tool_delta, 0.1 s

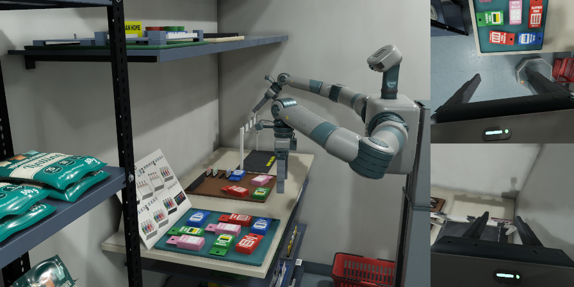R 249 494 2616, -63 75 20, 31 1 95, 77. L 225 520 1381, 0 100 0, 24 0 97, 128. Base. Camera 788, 0 26 96, 100 2 0

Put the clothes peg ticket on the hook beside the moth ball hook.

R500500500500500500500 L500500500500500500500 B500500500
